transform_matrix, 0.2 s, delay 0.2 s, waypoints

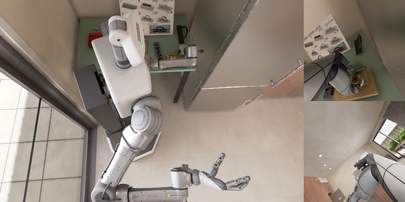R 313 -533 469, 96 24 13, 18 -91 37, 104, tips 9 -10 133, 25 112 135, 7 113 135, -11 113 131. L 559 259 57, 1 -1 -100, -8 -100 1, 17, tips 15 -27 134, 17 -75 136, 7 -47 80, -11 -44 71. Base. Camera -22 -415 1263, 16 32 -93, 92 -39 2
right matrix: -0.210 0.176 0.962 0.313 0.330 -0.913 0.239 -0.533 0.920 0.367 0.134 0.469; gripper: 0.104; thumb: 0.009 -0.010 0.133; index: 0.025 0.112 0.135; middle: 0.007 0.113 0.135; ring: -0.011 0.113 0.131
left matrix: 0.997 -0.076 0.012 0.559 -0.076 -0.997 -0.012 0.259 0.013 0.011 -1.000 0.057; gripper: 0.017; thumb: 0.015 -0.027 0.134; index: 0.017 -0.075 0.136; middle: 0.007 -0.047 0.080; ring: -0.011 -0.044 0.071
base: 0.000 0.000 0.000

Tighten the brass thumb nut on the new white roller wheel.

right matrix: -0.212 0.176 0.961 0.312 0.331 -0.913 0.240 -0.532 0.919 0.369 0.135 0.469
left matrix: 1.000 0.029 0.000 0.558 0.029 -1.000 0.000 0.258 0.000 0.000 -1.000 0.057; gripper: 0.018; thumb: 0.014 -0.027 0.134; index: 0.016 -0.075 0.135; middle: 0.006 -0.047 0.079; ring: -0.011 -0.043 0.071
